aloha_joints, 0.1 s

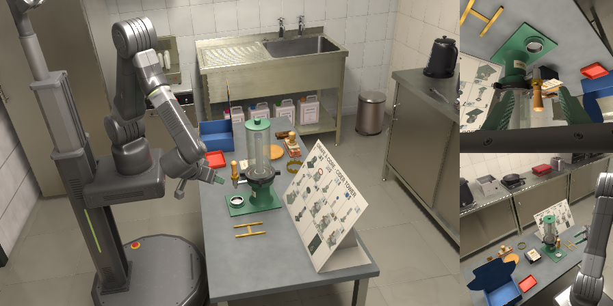R joints 56 40 96 48 68 -133, 361 -251 209, 46 54 -70, -76 65 0, 60. Torso joints 465. Base. Camera 345 -1319 952, 7 85 -52, 99 -13 -8
[0.978, 0.690, 1.677, 0.831, 1.189, -2.328, 0.54, 0.465, 0.000, 0.000, 0.000]

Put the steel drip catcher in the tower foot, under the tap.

done
